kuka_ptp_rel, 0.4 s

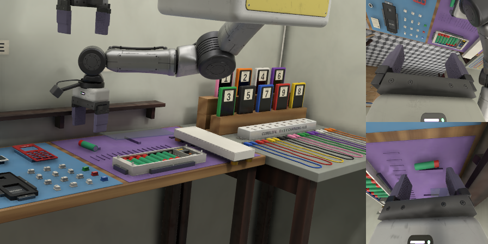R joints 43 14 -64 74 43 -87 -42, 525 -59 70, 0 0 -100, 100 5 0, 78. L joints 75 26 -79 116 80 -100 88, 420 51 333, 0 0 -100, 0 -100 0, 94. Torso joints 487. Base. Camera -563 778 405, 65 -73 -22, -73 -68 9

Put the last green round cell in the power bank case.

R: PTP_REL {A1 -1.35, A2 -1.54, A3 -0.55, A4 -5.20, A5 -1.11, A6 4.26, A7 -1.36}
